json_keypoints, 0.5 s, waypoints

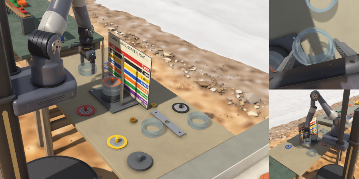R 359 192 112, 1 1 -100, -2 100 1, 104. Base. Camera -381 -1228 975, 51 67 -53, 81 -58 5
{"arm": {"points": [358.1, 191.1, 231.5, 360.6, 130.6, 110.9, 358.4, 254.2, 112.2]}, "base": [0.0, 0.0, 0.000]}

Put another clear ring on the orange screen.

{"arm": {"points": [319.6, 87.3, 278.9, 321.7, 31.6, 158.7, 319.3, 143.5, 159.0]}, "base": [-0.1, 0.0, 0.000]}
